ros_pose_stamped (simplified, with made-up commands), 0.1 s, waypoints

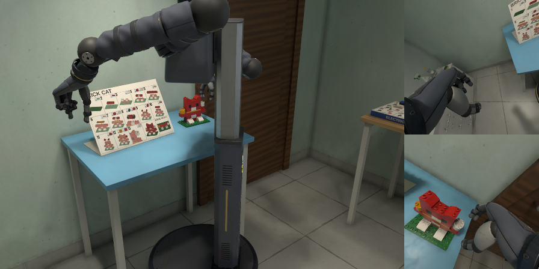R 64 -583 130, 12 12 -99, 71 -70 0, 59, tips 15 10 124, 24 83 125, 6 84 125, -10 41 61, -21 39 55. L 291 449 374, 0 0 -100, -94 34 0, 31, tips 15 -15 124, 15 -78 125, 6 -43 74, -10 -40 66, -21 -40 59. Base. Camera -213 1351 722, 14 -91 -39, -99 -15 -1
right_pose: {position: {x: 0.0641, y: -0.5831, z: 0.1300}, orientation: {x: -0.919, y: -0.386, z: -0.077, w: 0.033}}
right_gripper: {position: 0.0587}
right_thumb: {thumb_x: 0.0147, thumb_y: 0.0099, thumb_z: 0.1242}
right_index: {index_x: 0.0242, index_y: 0.0830, index_z: 0.1250}
right_middle: {middle_x: 0.0064, middle_y: 0.0841, middle_z: 0.1253}
right_ring: {ring_x: -0.0102, ring_y: 0.0412, ring_z: 0.0613}
right_little: {little_x: -0.0214, little_y: 0.0391, little_z: 0.0554}
left_pose: {position: {x: 0.2914, y: 0.4490, z: 0.3740}, orientation: {x: -0.574, y: 0.819, z: -0.001, w: 0.001}}
left_gripper: {position: 0.0307}
left_thumb: {thumb_x: 0.0150, thumb_y: -0.0150, thumb_z: 0.1242}
left_index: {index_x: 0.0151, index_y: -0.0782, index_z: 0.1254}
left_middle: {middle_x: 0.0063, middle_y: -0.0433, middle_z: 0.0741}
left_ring: {ring_x: -0.0098, ring_y: -0.0400, ring_z: 0.0659}
left_little: {little_x: -0.0214, little_y: -0.0396, little_z: 0.0592}
base: {forward: 0.0000, left: 0.0000, turn_left: 0.000}

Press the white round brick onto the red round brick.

right_pose: {position: {x: 0.0162, y: -0.6006, z: 0.1500}, orientation: {x: -0.878, y: -0.476, z: -0.034, w: 0.020}}
right_gripper: {position: 0.0603}
right_thumb: {thumb_x: 0.0148, thumb_y: 0.0088, thumb_z: 0.1241}
right_index: {index_x: 0.0242, index_y: 0.0839, index_z: 0.1250}
right_middle: {middle_x: 0.0063, middle_y: 0.0845, middle_z: 0.1255}
right_ring: {ring_x: -0.0102, ring_y: 0.0395, ring_z: 0.0647}
right_little: {little_x: -0.0214, little_y: 0.0391, little_z: 0.0574}
left_pose: {position: {x: 0.2902, y: 0.4498, z: 0.3741}, orientation: {x: -0.573, y: 0.819, z: -0.002, w: -0.001}}
left_gripper: {position: 0.0302}
left_thumb: {thumb_x: 0.0150, thumb_y: -0.0151, thumb_z: 0.1242}
left_index: {index_x: 0.0152, index_y: -0.0777, index_z: 0.1254}
left_middle: {middle_x: 0.0063, middle_y: -0.0433, middle_z: 0.0742}
left_ring: {ring_x: -0.0099, ring_y: -0.0399, ring_z: 0.0655}
left_little: {little_x: -0.0212, little_y: -0.0396, little_z: 0.0593}
